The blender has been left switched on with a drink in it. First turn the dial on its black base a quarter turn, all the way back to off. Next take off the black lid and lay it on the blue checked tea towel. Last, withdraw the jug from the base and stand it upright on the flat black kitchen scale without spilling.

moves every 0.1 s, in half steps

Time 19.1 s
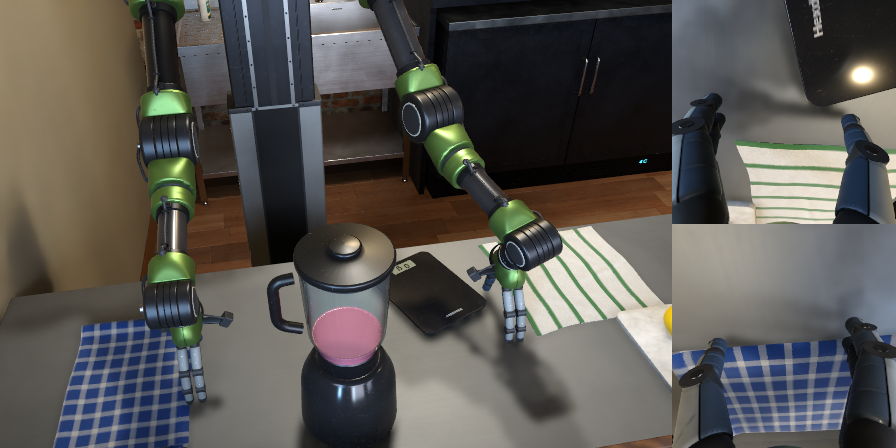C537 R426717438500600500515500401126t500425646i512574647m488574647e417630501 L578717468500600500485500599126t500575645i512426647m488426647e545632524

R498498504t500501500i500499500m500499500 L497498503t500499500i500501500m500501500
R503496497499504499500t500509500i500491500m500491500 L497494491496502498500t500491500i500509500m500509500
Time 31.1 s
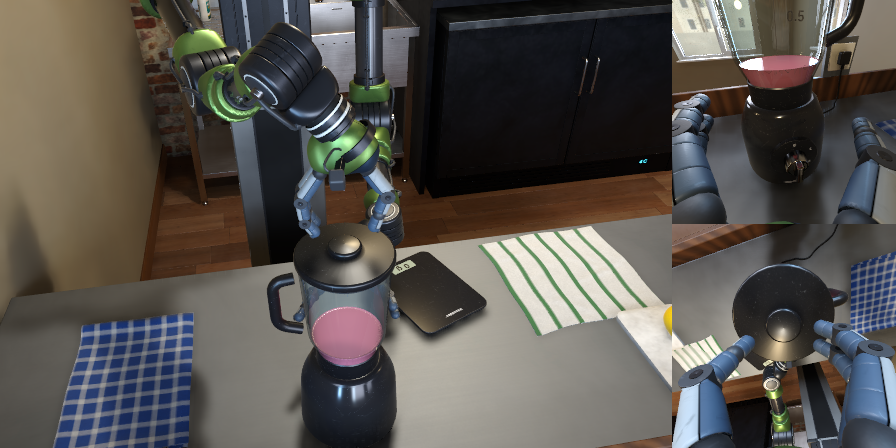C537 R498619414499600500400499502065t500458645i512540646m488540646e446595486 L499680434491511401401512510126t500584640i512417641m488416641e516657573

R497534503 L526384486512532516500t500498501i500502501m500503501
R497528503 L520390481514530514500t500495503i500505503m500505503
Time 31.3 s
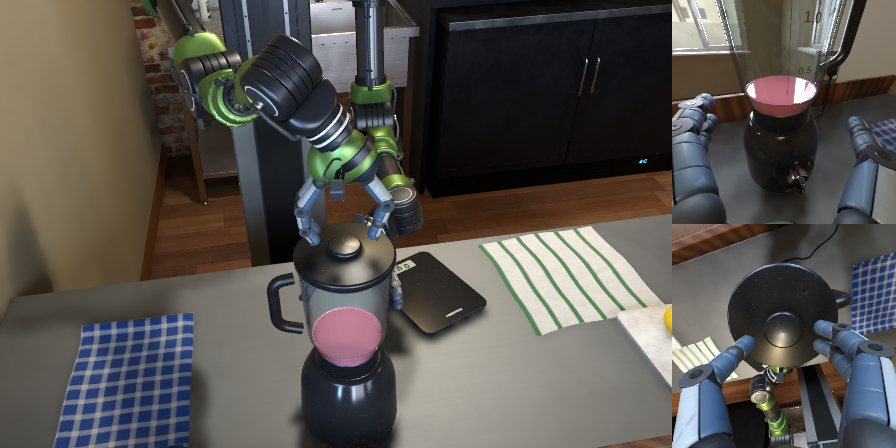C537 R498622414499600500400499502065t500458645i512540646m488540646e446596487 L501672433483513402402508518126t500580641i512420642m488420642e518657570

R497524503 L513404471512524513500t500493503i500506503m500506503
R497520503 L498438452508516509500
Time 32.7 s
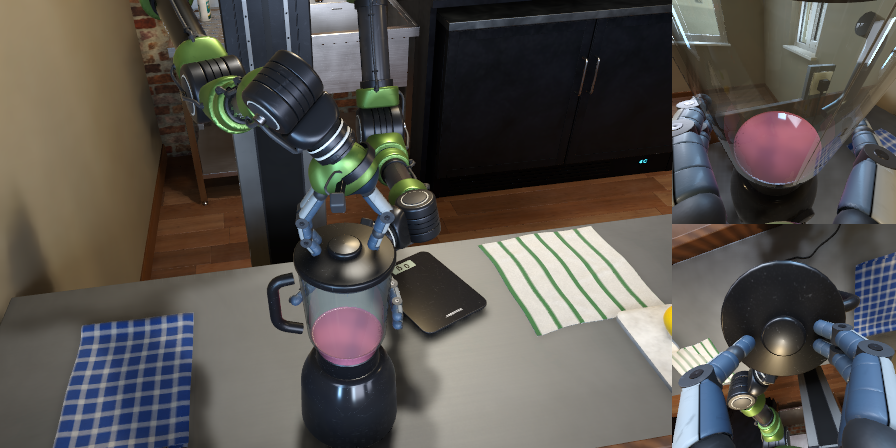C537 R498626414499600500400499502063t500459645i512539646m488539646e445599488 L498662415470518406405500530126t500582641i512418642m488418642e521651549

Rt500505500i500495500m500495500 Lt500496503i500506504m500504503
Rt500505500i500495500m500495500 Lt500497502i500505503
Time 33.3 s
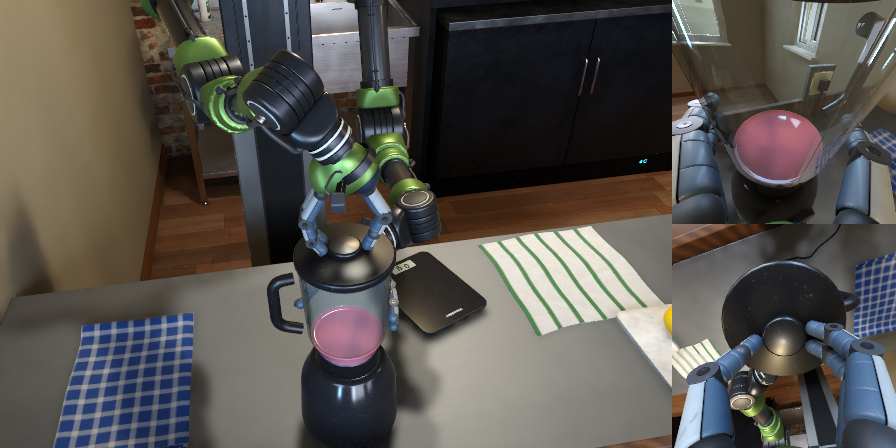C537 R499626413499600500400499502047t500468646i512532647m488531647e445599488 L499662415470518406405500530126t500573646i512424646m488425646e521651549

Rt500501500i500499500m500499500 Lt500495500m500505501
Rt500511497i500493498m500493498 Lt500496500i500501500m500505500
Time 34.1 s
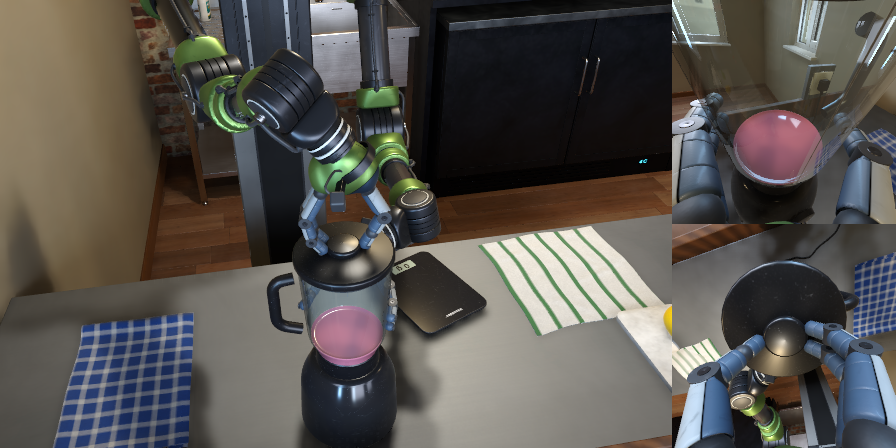C537 R498626413499600500400499502042t500471644i512531646m488530646e445598488 L498662416470518406405500530121t500567647i512427647m488429647e521651549

R484450501 Lm500523504
R466436499500502500500
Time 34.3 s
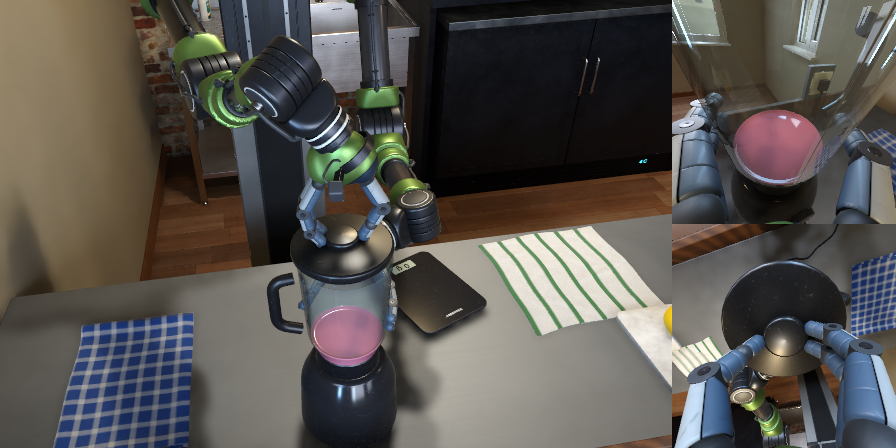C537 R497621413499600500400499502042t500471644i512531646m488530646e446597487 L499662415470518406405500530121t500567647i512427647m488430647e521651549

R434440494500504500500
R401460489500506500500
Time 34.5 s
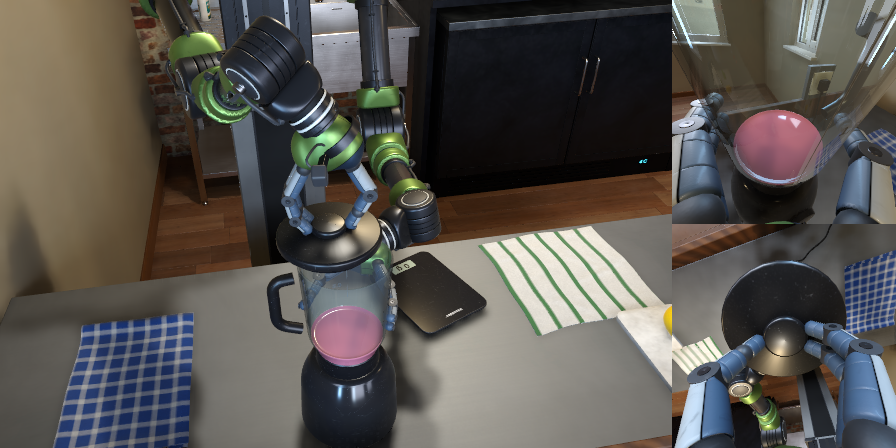C537 R491615412499600500400499504042t500471644i512531646m488530646e444596486 L499662415470518406405500530121t500567646i512427647m488430647e521651549

R376486489500508500500
R364502488500510500500
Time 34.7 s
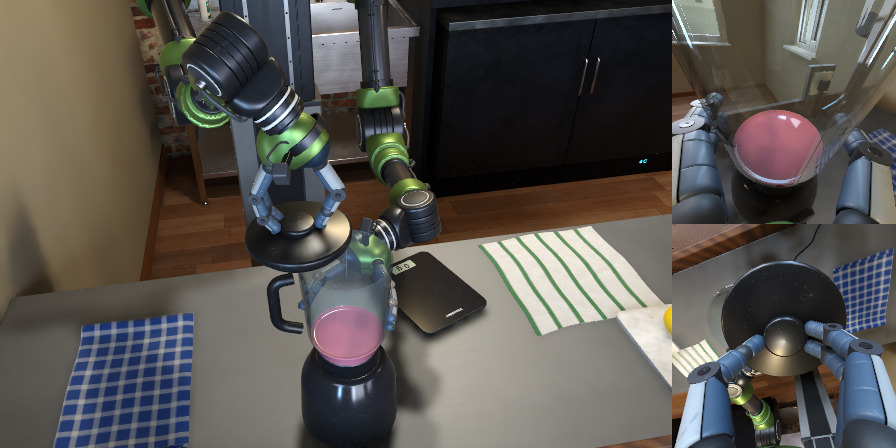C537 R480615411499600500400499506042t500471644i512531646m488530646e438598485 L499662415470518406405500530121t500567646i512427647m488430647e521651549

R366516493501510501500
R370530494501510501500
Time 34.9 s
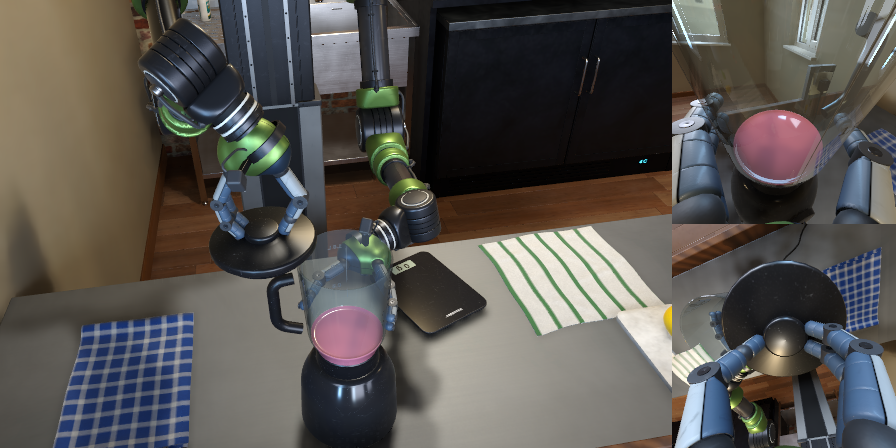C537 R468616410499600500400499510042t500471644i512531646m488530646e432602484 L499662415470518406405500530121t500567646i512427647m488430647e521651549

R378546500501508501500
R382560504500508500500
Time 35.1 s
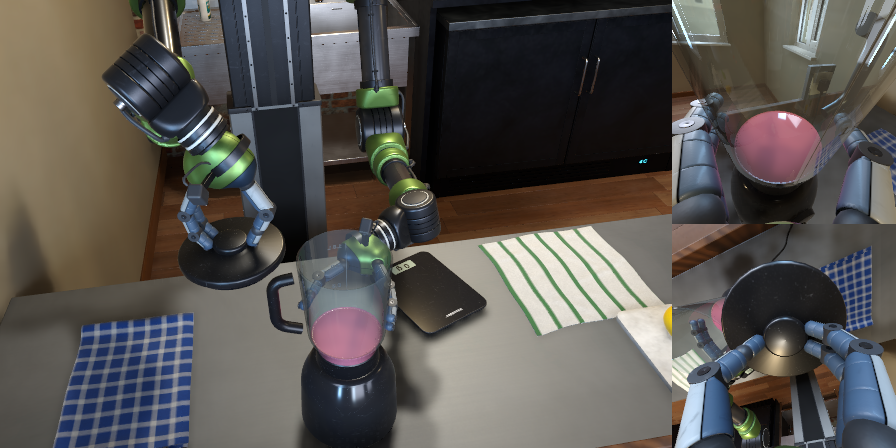C537 R457621410499600500401499512042t500471644i512530646m488530646e426607485 L498662415470518406405500530121t500567646i512427647m488430647e521651549

R391574510500508500500
R399584516500508500500
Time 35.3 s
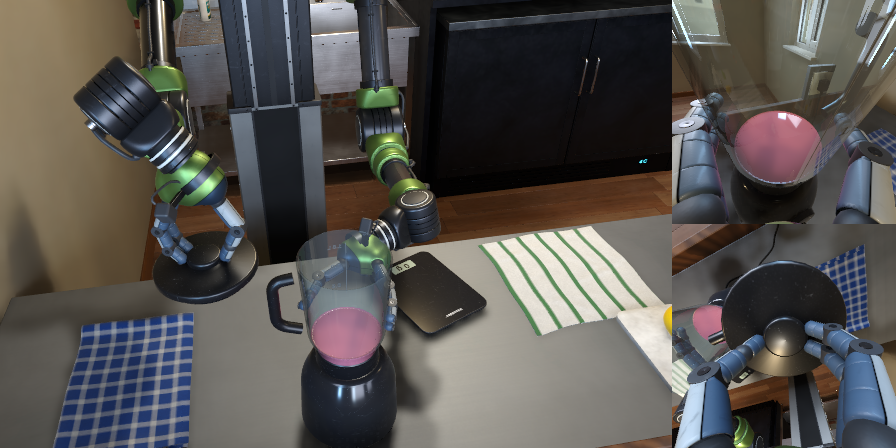C537 R448628410499600500401499515042t500471644i512530646m488530646e420613487 L498662415470518406405500530121t500567646i512427647m488430647e521651549

R408592519500506500500
R415596524501506501500
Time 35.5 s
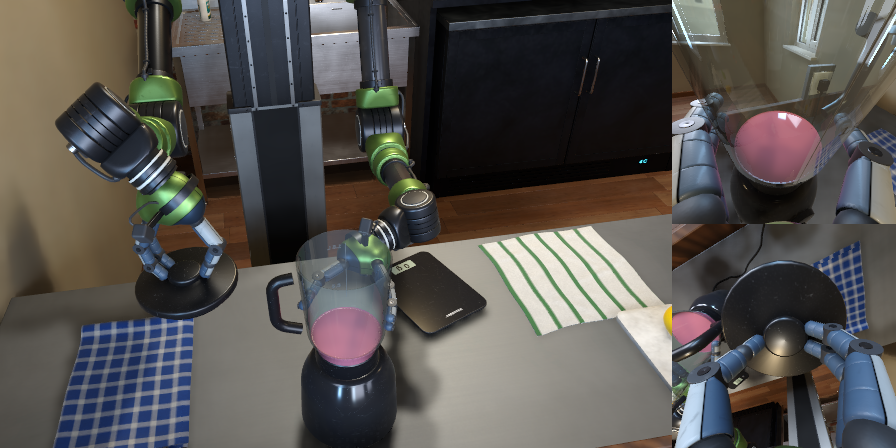C537 R439637412499600500401499517042t500471644i512530646m488530646e416619490 L498662415470518406405500530121t500567646i512427647m488430647e521651549

R417598526
R420600529501504501500
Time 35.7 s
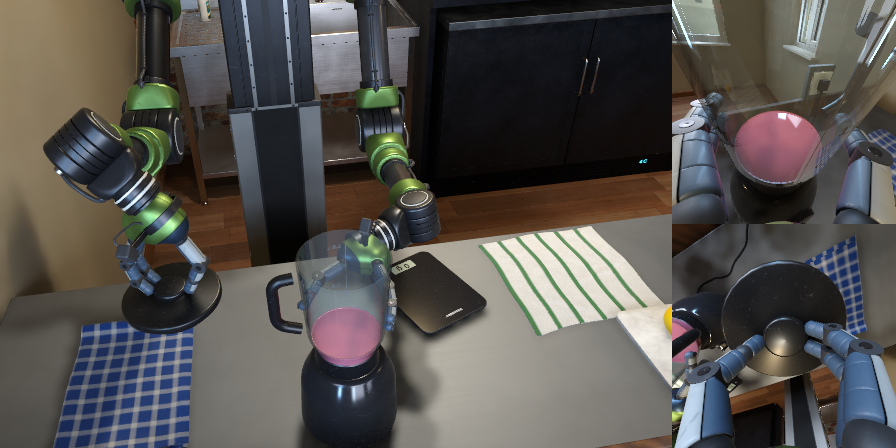C537 R432646414499600501402499518042t500471644i512530646m488530646e412624494 L498662415470518406405500530121t500567646i512427647m488430647e521651549

R420602532500506500500
R423602535
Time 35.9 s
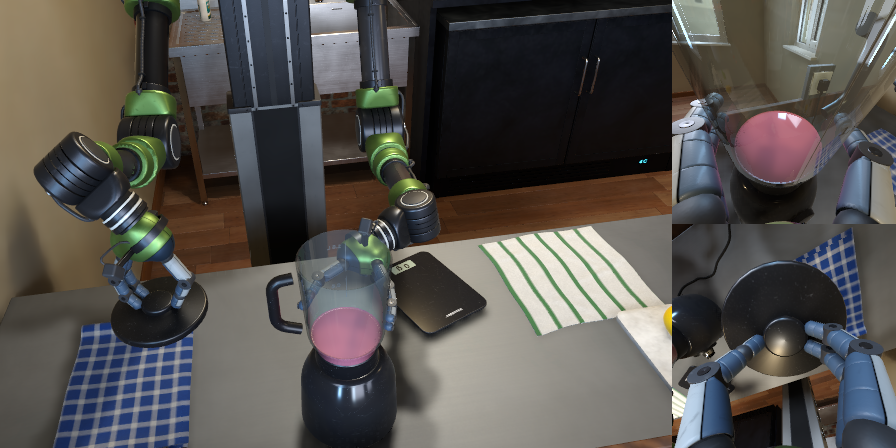C537 R426653416499600501402499519042t500471644i512530646m488530646e408629499 L498662415470518406405500530121t500567646i512427647m488430647e521651549

R424600536499506501500
R426600538499506501500
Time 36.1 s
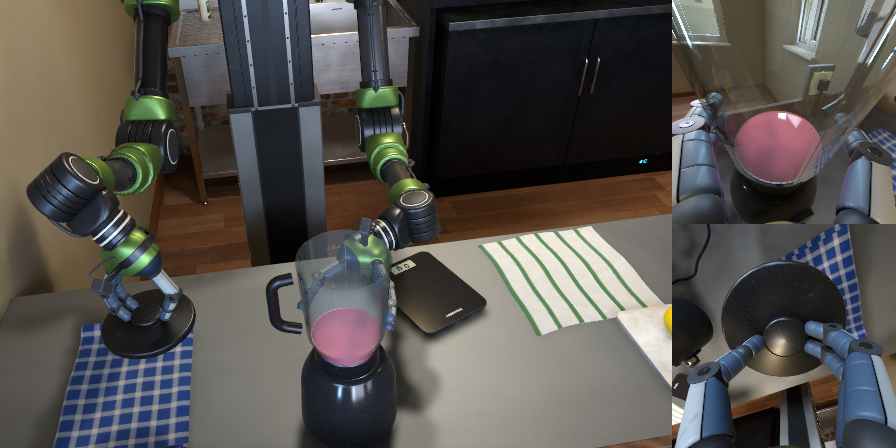C537 R420662419499600501402499521042t500471644i512530646m488530646e405634504 L498662415470518406405500530121t500567646i512427647m488430647e521651549

R427602539500506500500
R428602541500506500500
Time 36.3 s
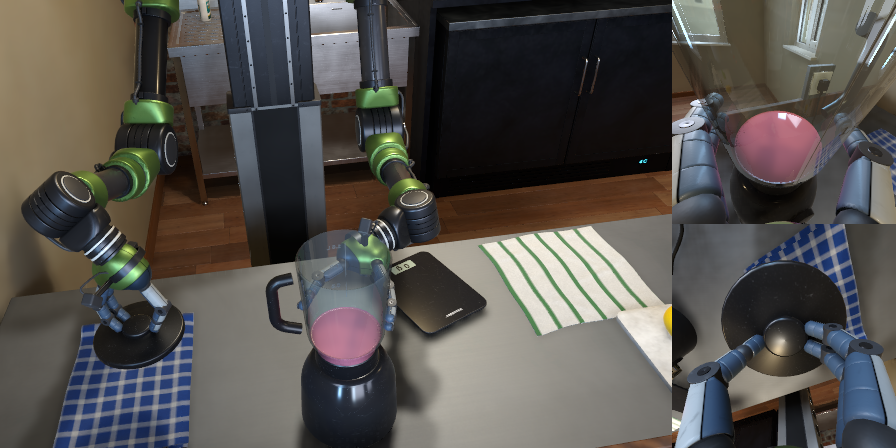C537 R411674423499600501403499523042t500471644i512530646m488530646e403638509 L498662415470518406405500530121t500567646i512427647m488430647e521651549

R428602544500506500500
R428600544499506501500
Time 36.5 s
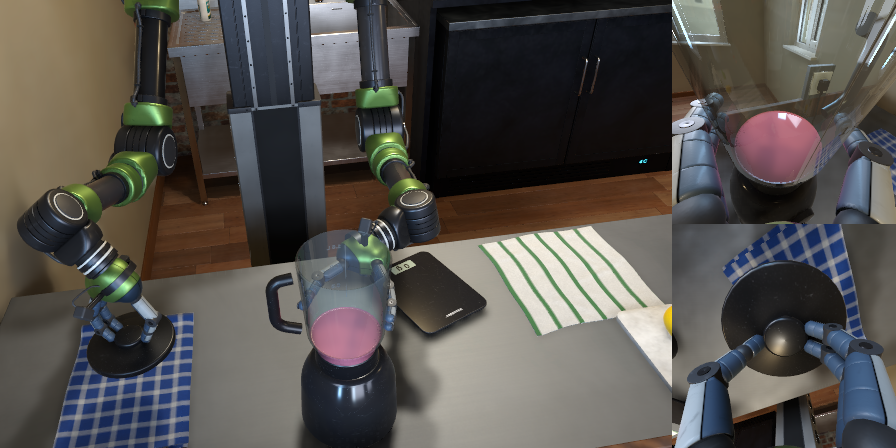C537 R405683426499600501403499525042t500471644i512530646m488530646e400641514 L498662415470518406405500530121t500567646i512427647m488430647e521651549

R434594541499506501500 Li500519505m500524505
R444588537
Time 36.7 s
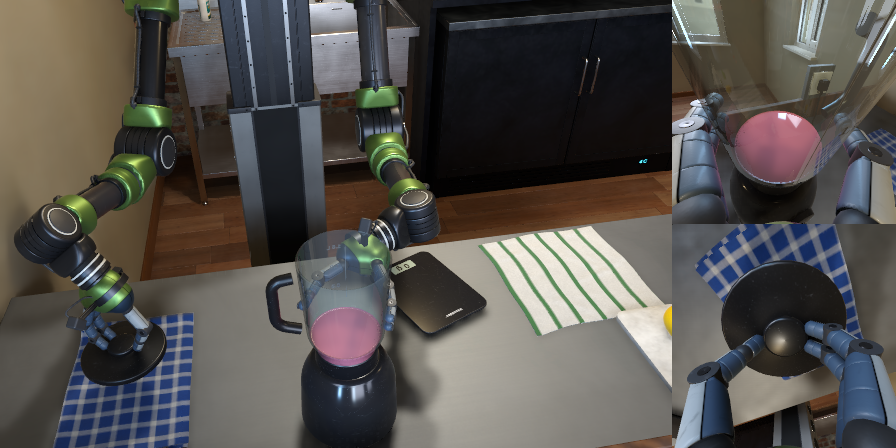C537 R400690429499600500404499526042t500471644i512530646m488530646e398644518 L498662415470518406405500530121t500567646i512427647m488430647e521651549

R458582529501504501500
R474574519
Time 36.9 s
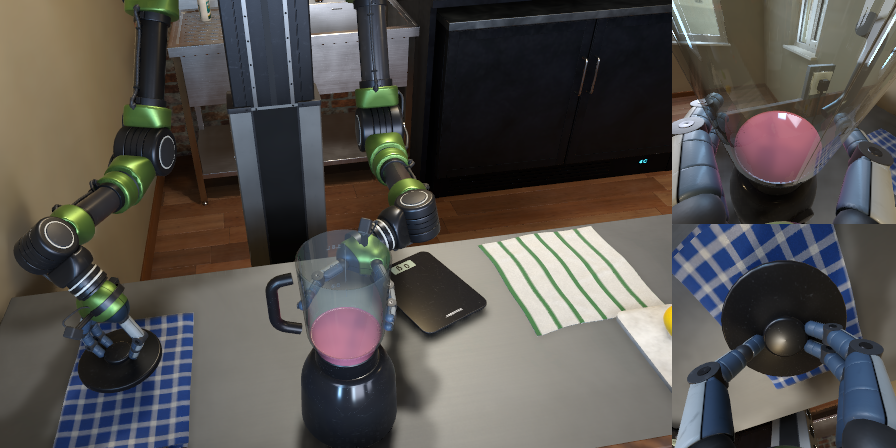C537 R396698432499600501404499528042t500471644i512530646m488530646e397645521 L498662415470518406405500530121t500567646i512427647m488430647e521651549

R488562511
R497548506
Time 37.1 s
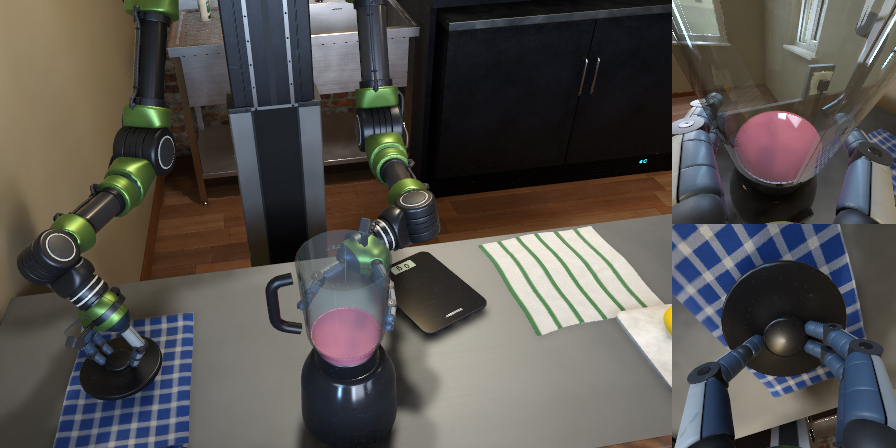C537 R394704433499600501404498528042t500471644i512530646m488530646e397646522 L498662415470518406405500530121t500567646i512427647m488430647e521651549

R500530503
hold
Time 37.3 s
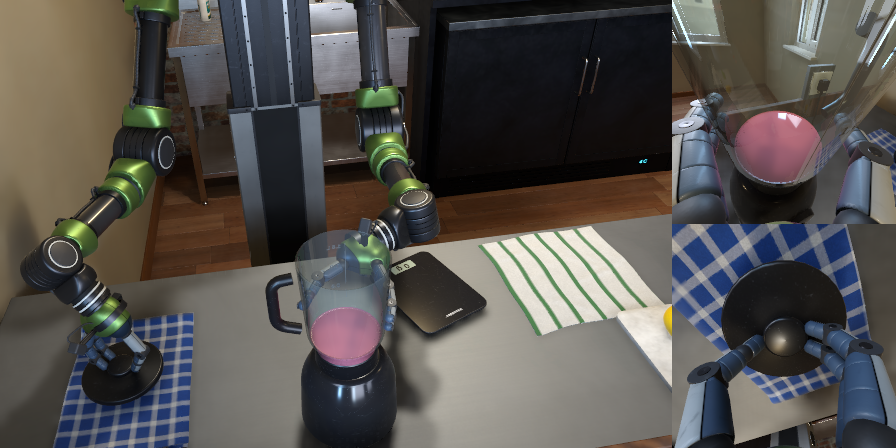C537 R394708433498600501404498528042t500471644i512530646m488530646e397646522 L498662415470518406405500530121t500567646i512427647m488430647e521651549

hold
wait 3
R503496503499500499500
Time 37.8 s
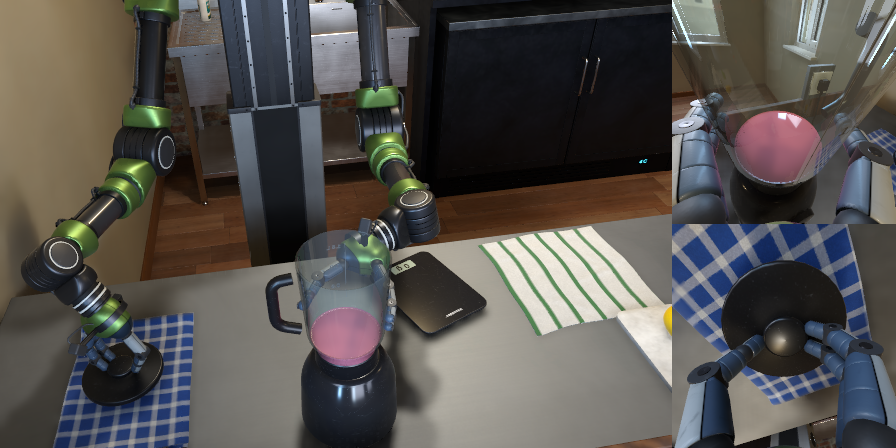C537 R394708433498600501404498528042t500471644i512530646m488530646e397646522 L498662415470518406405500530121t500567646i512427647m488430647e521651549

L503498503
hold
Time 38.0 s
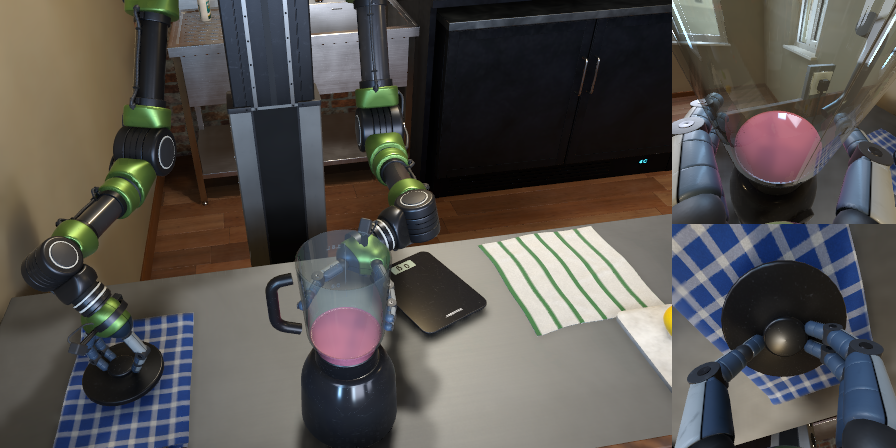C537 R394708433499600501404499528042t500471644i512530646m488530646e397646522 L498662415470518406405500530121t500567646i512427647m488430647e521651549

hold
R503498503
R503502503 Li500518505
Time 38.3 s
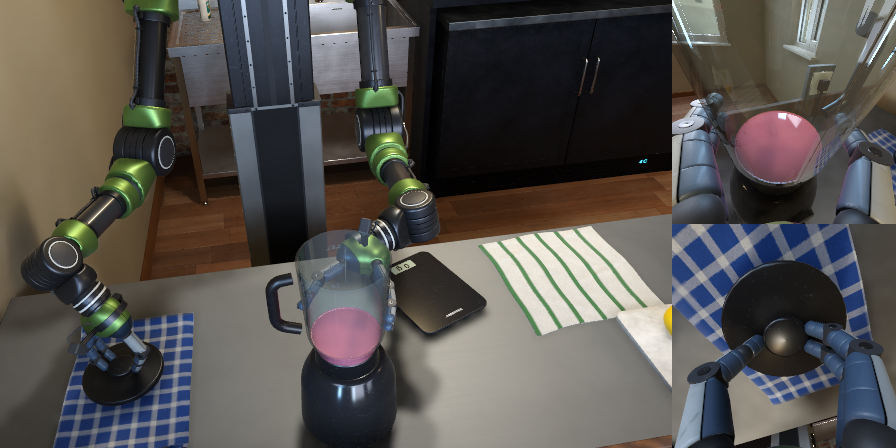C537 R394708433499600501404499528042t500471644i512530646m488530646e397646522 L498662415470518406405500530121t500567646i512427647m488430647e521651549

R503508503
R501510501
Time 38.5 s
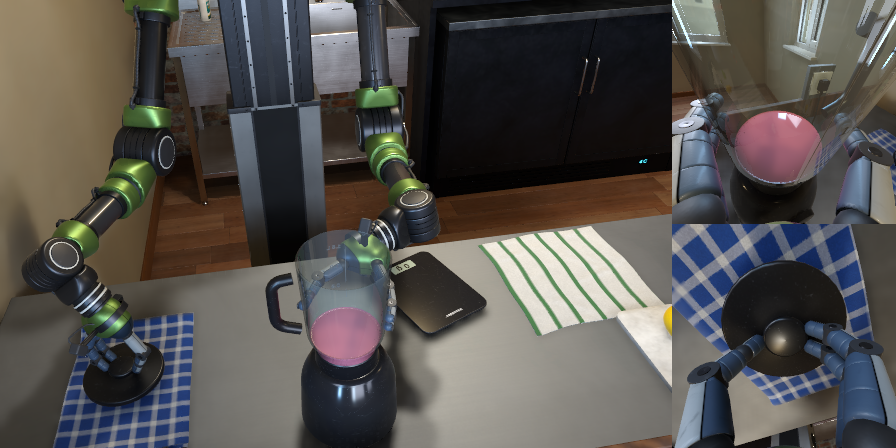C537 R394709433499600501404499528042t500471644i512530646m488530646e397646522 L498662415470518406405500530121t500567646i512427647m488430647e521651549

R501510501
R501510501
